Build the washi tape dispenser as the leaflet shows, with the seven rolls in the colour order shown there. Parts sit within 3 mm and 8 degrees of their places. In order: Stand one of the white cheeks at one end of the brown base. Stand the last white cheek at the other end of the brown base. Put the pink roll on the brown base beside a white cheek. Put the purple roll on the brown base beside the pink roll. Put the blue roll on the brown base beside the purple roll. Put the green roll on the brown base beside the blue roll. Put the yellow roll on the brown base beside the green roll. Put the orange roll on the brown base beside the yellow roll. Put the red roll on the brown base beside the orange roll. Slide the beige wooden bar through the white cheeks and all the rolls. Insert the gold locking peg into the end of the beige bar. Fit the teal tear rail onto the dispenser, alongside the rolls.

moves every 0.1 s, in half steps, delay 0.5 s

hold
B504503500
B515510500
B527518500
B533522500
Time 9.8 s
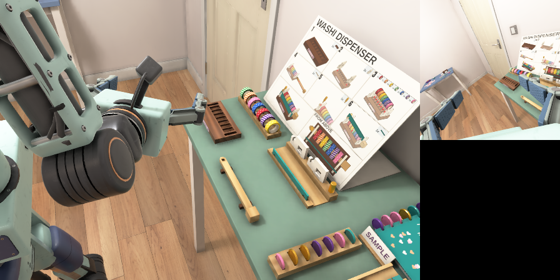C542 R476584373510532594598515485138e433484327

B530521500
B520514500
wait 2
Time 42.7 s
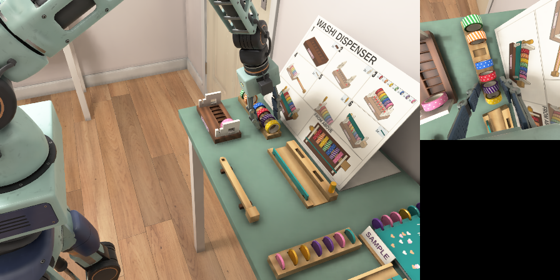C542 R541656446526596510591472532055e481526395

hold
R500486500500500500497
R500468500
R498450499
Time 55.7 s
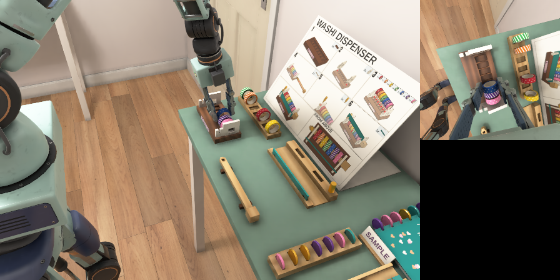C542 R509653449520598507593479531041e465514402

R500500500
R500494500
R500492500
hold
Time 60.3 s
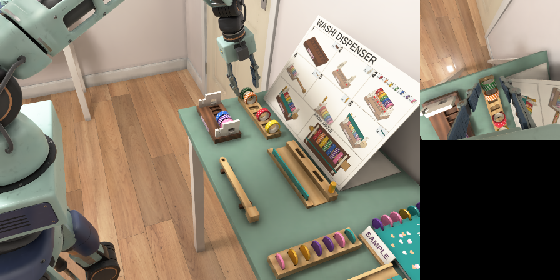C542 R528654482525596509591473532055e472537414

R500500500500498500484
hold
hold
hold
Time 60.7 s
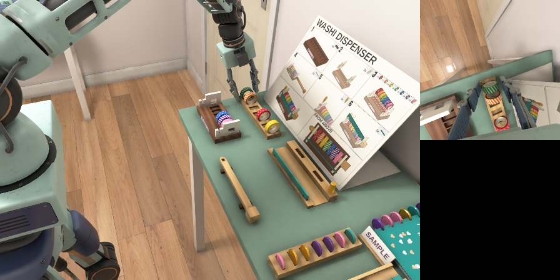C542 R528657482525596509591473532055e472539414

hold
hold
R500500500500500500497
hold
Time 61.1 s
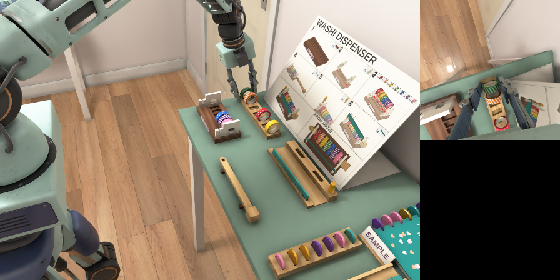C542 R528656482525596509591473532041e472539414

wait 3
R500484500
R500466500
R499446498
R492438491499500502500
R472446467499500504500
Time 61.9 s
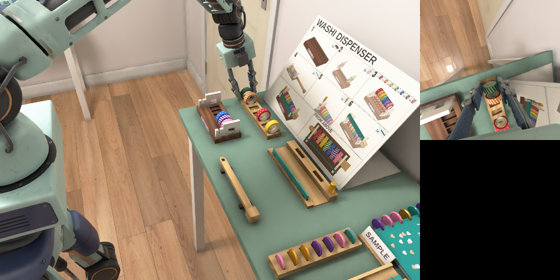C542 R528657482525596509591473532040e472539414

R453464439498500506500e487426459
R441478421496502505500e484426454
R438486418496502505500
R441492423496500505500
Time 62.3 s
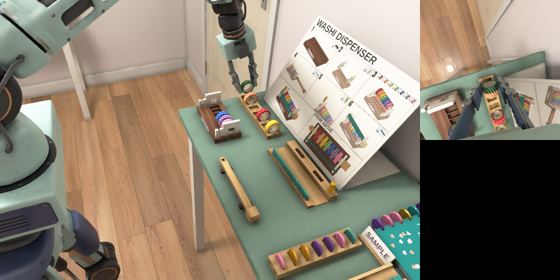C542 R528646481525596509591473532040e471532412

R447500431496500505500
R462522450
R479542471
R489552487
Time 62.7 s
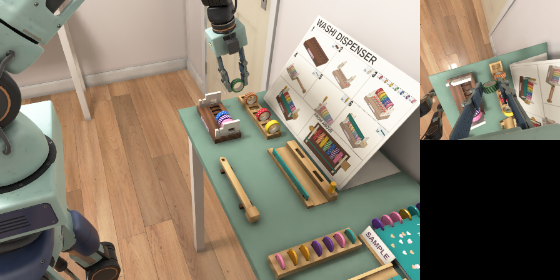C542 R516640466522597508592477532040e466515403

R498548493499500502500
R501536496
R502524499
hold
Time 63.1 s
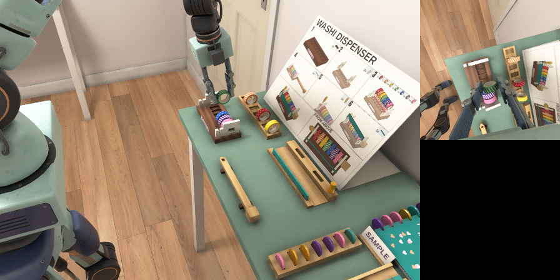C542 R507644455520598507592479532040e463510400

hold
hold
R500500500
hold
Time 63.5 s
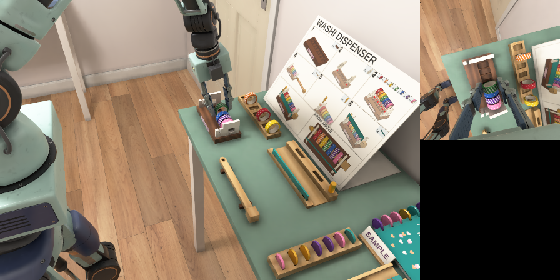C542 R507653454519598507592480532040e465515403

R500502500
R500504500
R500508500
R500510500
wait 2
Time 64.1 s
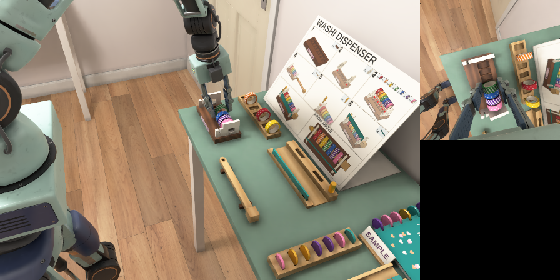C542 R507653454519598507592480532040e465515403

R499502502
hold
hold
R499504502500500500500
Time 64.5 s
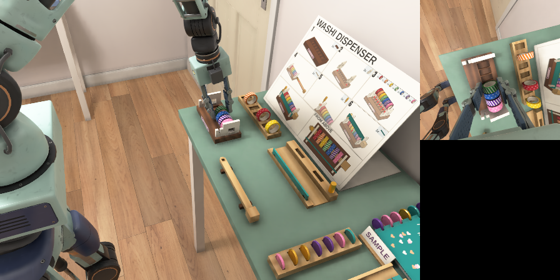C542 R507654454519598507592479532041e465516404

R499506502500500500508
R499506502
hold
hold
hold
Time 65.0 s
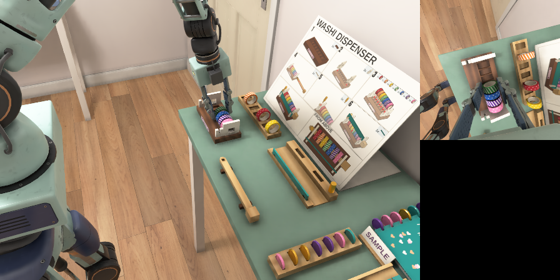C542 R507655454519598507592479532040e465516404

hold
R499482498
R499462496500500500506
R510446494501500498500e496468470
R527444487501500496500
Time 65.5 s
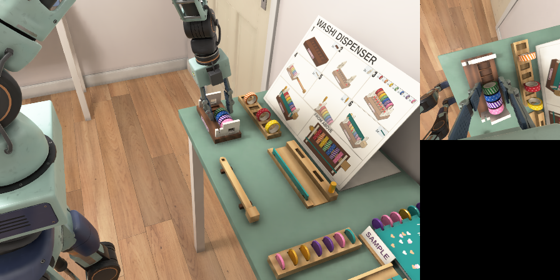C542 R507656454519598507592479532049e465517405

R558460477501500496500
R586482468501500496500
R600500464501500496500
R600508464503498497500
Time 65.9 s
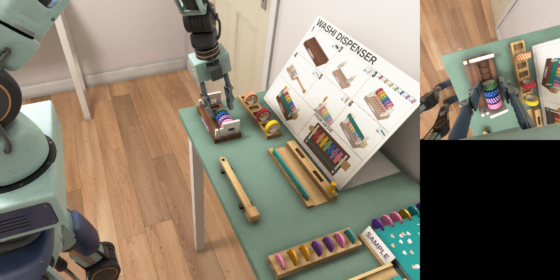C542 R507650453520598507592479532051e464514403

R590512468503500497500
R577514472501500496500e541530474
R558514479501500496500
R542512485501500496500
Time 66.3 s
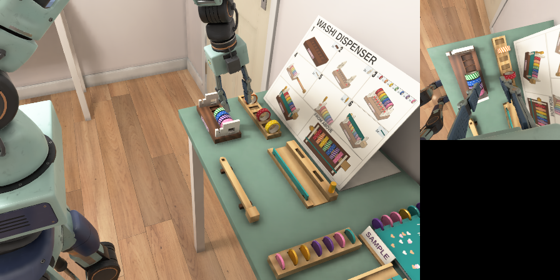C542 R521643448523597508592476532055e468511395

R520506495
hold
hold
hold
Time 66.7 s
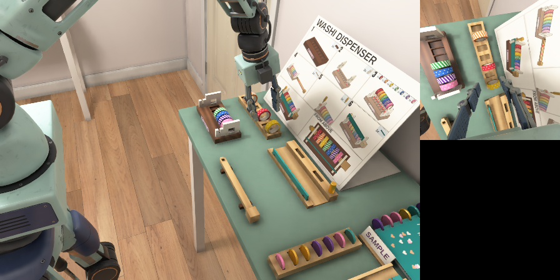C542 R540646441524597509591474532055e478517389

hold
R500514500
R499528498
R500534500
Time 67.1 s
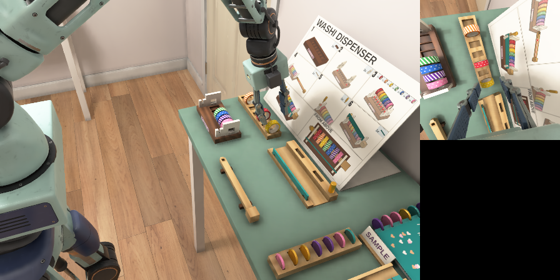C542 R544647440525596509591473532055e481520387

R500532500
R500528500
R500522500
hold
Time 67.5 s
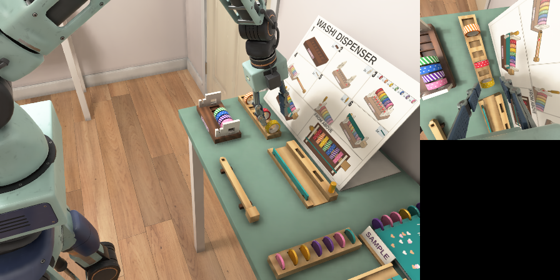C542 R543649440526596509591473532055e481520388

R500502500
hold
R500500500500500500484
hold
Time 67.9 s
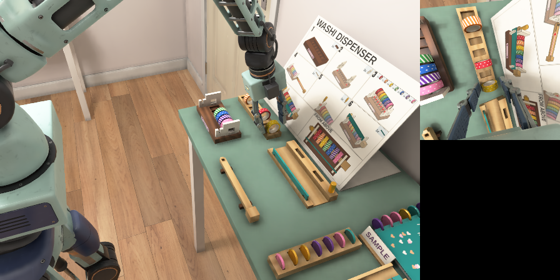C542 R543656439526596509591473532055e482524390

hold
hold
hold
hold
R500500500500500500497
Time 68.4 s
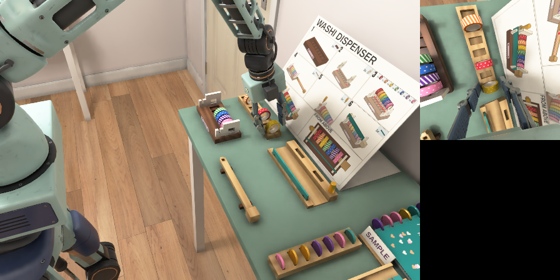C542 R543656440526596509591473532051e482525391

hold
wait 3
R500486500
R500468500
R498448499
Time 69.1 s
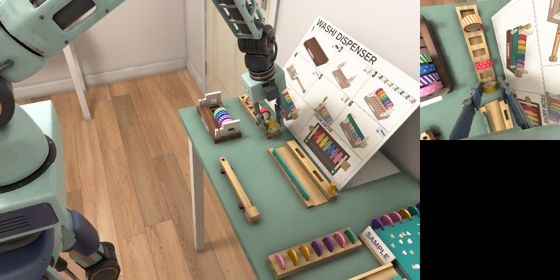C542 R543656440526596509591473532041e482525391

R491442504499500502500
R466448517499500504500
R437464532499500504500e469466508
R417478543499500504500
R412488546497500503500
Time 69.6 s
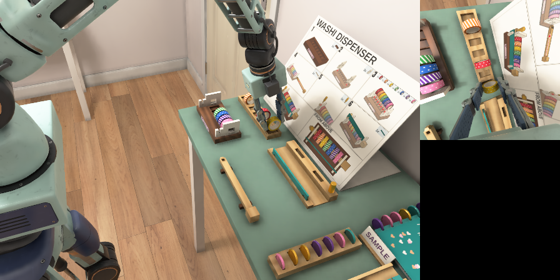C542 R543652439526596509591473532041e482523390

R410492545496500505500
R413494544
R418498539499502504500
R427504535499502504500
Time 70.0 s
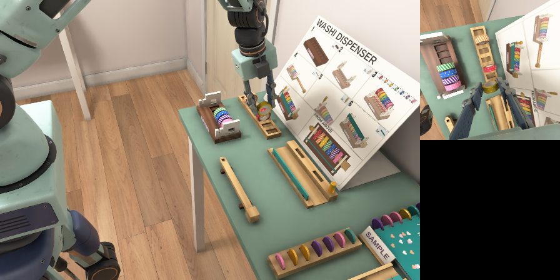C542 R534642444524597509591475532041e476515389

R450526523499500504500
R476544512e504524522
R493550502e513528518
R498544499e510524515
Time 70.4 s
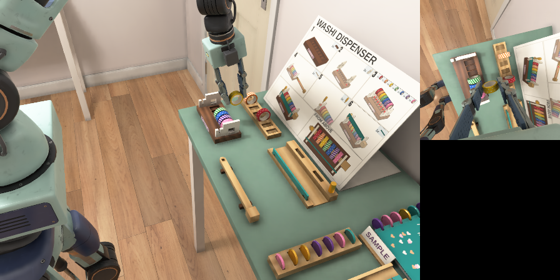C542 R513640455521597507592478532041e464509398

R501532498
R501522498
R501510498
hold
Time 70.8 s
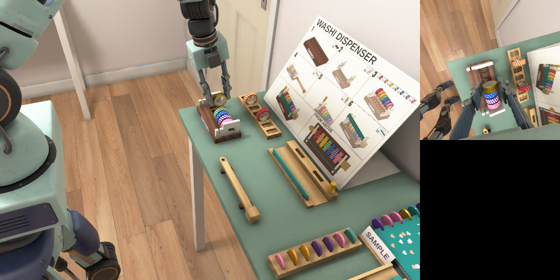C542 R505646459520598507592479532041e463512402

R500500500
hold
hold
hold
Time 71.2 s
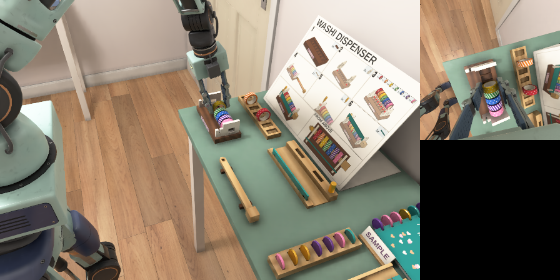C542 R505653458520598507592479532041e464516405

R501504502
R501508502
R500510500
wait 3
R500502500
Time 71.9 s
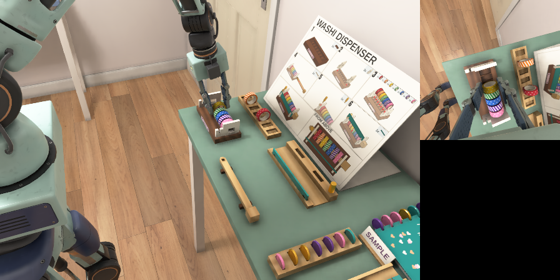C542 R506654458520598507592479532041e465517406

R500506500500500500508
hold
R500502500
hold
hold
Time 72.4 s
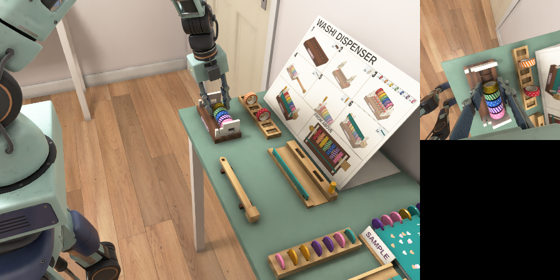C542 R505655458520598507592479532041e465517406

hold
R498486499
R498468499
R499450502
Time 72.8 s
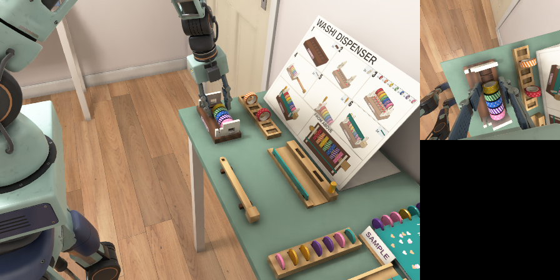C542 R505655458520598507592479532049e465518406

R507444506501500498505
R535458523501500496500
R563478541501500496500e525524501
R576498549501500496500e537544508
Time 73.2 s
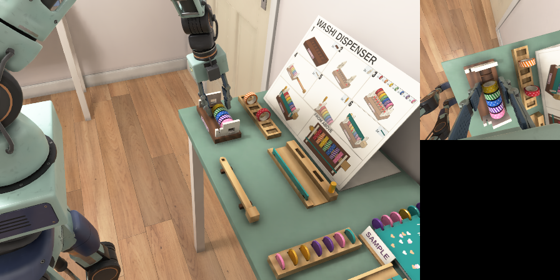C542 R505652458520598507592479532049e464516405

R576506549504500495500
R565512541
R555516534503498497500
R542514527502498494500
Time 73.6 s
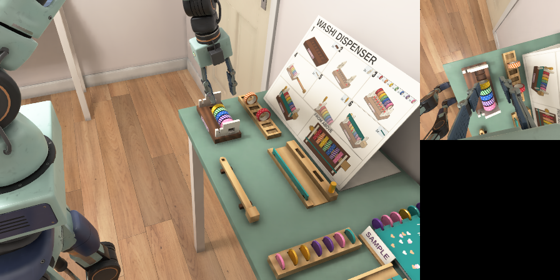C542 R512643463522597508592477532054e465514403

R528510518
R514506510
hold
hold
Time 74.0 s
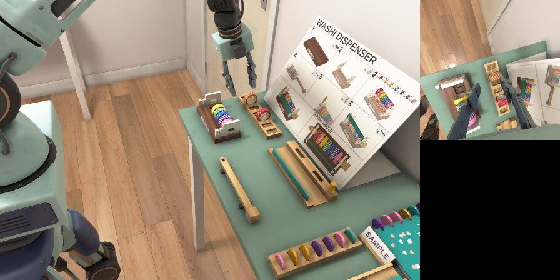C542 R525645471524597509591475532054e470523405

hold
R499514502
R499528502
R499534502502500501500
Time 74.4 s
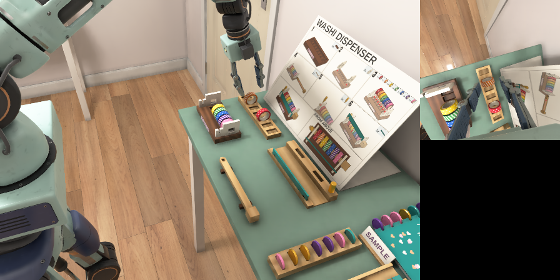C542 R531647474525596509591473532054e473530408

R500532500
R500526500
R500520500
R500512500
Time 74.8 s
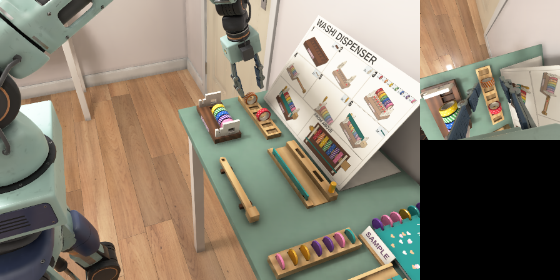C542 R531650475526596509591473532054e473531409

hold
hold
R500500500500500500485
hold
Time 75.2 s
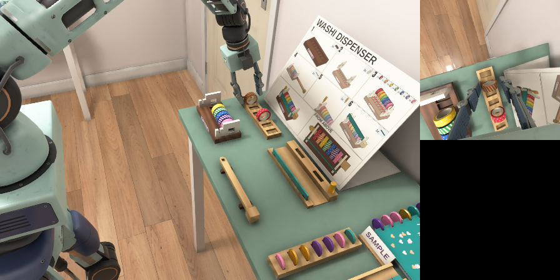C542 R531655475526596510591473532054e474534410

hold
hold
hold
R500500500500500500497
hold
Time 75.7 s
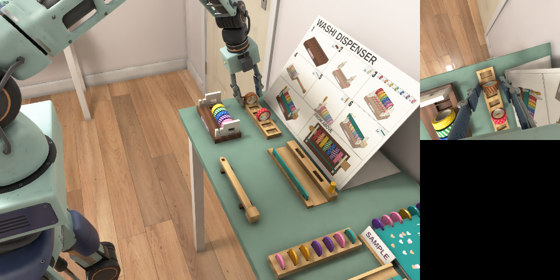C542 R531656475526596510591472532051e474535410

hold
R500484500
R500468500
R500452500
R493446496498500501500e497468480
R468446487499502504500e490452476
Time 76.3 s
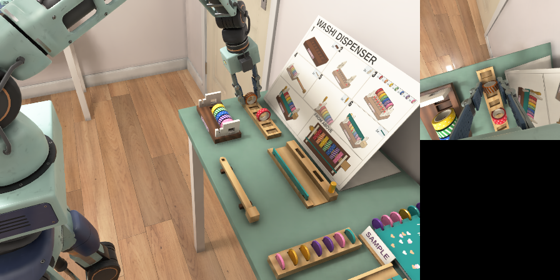C542 R531656475526596510591472532041e474535410

R441456473498502506500
R420472467498500506500
R414486465496500505500
R418496466496500505500
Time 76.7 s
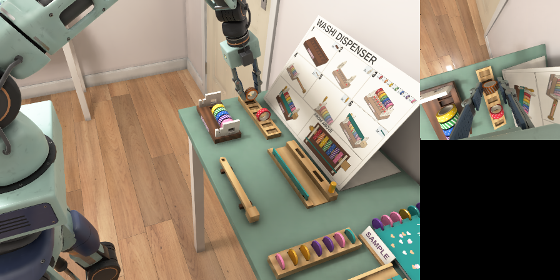C542 R531649475526596510591472532041e473529408

R430504470498500506500
R454524479
R479542488
R491550493497500503500
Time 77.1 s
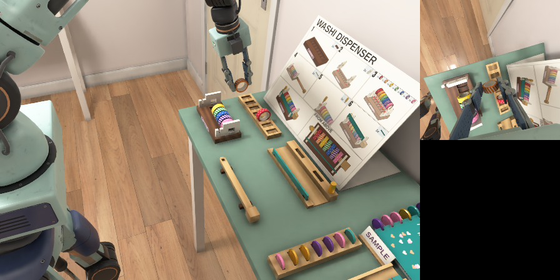C542 R520641470523597509592475532041e468519404

R499544498e515526513
R501532498500500500500e512520510
R502520499
R501510498
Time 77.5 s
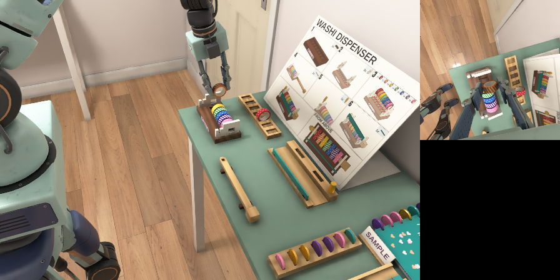C542 R505642464520598509592478532041e462511403

hold
R500500500
hold
hold
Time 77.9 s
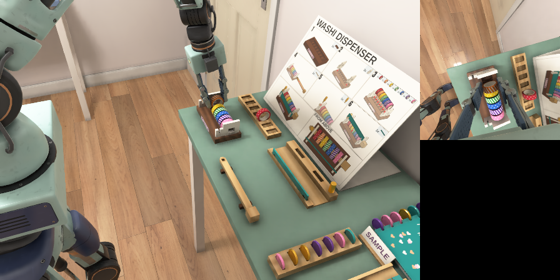C542 R504651463519598508592479532041e464516406

R499502502
R499504502
R500508500500502500500
R501510498
R498508499
hold
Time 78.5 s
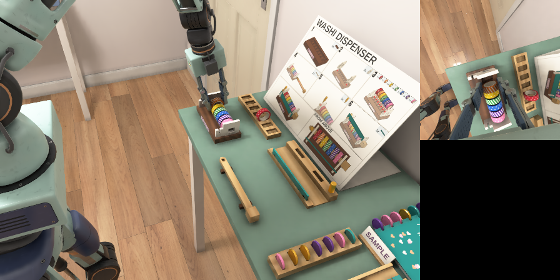C542 R504653463519598508592479532041e464517407

hold
hold
R500502500
R499506502500500500507
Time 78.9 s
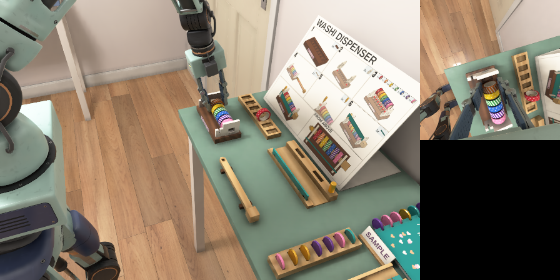C542 R504654463520598508593479531041e464518408

hold
hold
hold
R501500498
hold
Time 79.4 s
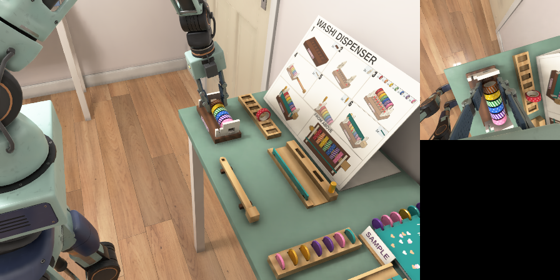C542 R504655463519598508593479531041e464518408

hold
hold
R498482499
R499464498500500500506
R505448495
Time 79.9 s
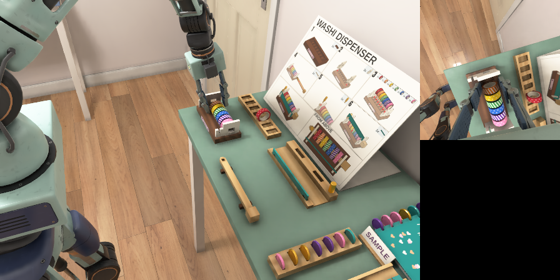C542 R504655463519598508593479531048e464519408

R521444491501498498500
R554458484501498496500
R583482478501500496500
R600500477501500496500e548522472
R598506476501500496500e549530472
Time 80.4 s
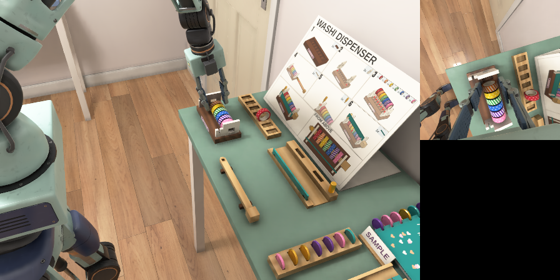C542 R504652462520598508593479531048e463516407

R585512479502500494500
R574516480502500494500
R558514485
R540510491
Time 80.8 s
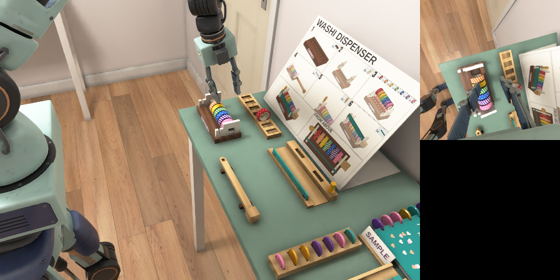C542 R517643459522597508592476532054e469515399

R520506495501500498500
hold
hold
hold
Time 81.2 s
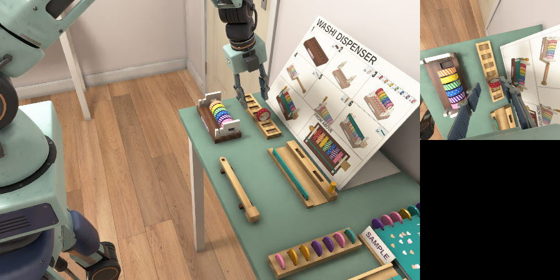C542 R533645454525596509591474532054e475520396

R499514502
R499528502
R499536502
R498532499
